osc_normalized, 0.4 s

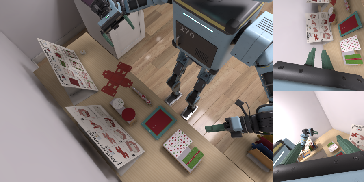R 403 -183 1308, 19 98 -7, 92 -21 -33, 110. L 415 348 1161, 66 -60 -46, -37 28 -89, 20. Camera 705 331 1974, -22 -36 -91, -73 68 -10

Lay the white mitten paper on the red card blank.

[0.000, 0.000, 0.000, 0.000, 0.000, 0.000, -1.00, 0.018, -0.087, -0.224, 0.390, -0.133, -0.180, 0.64]
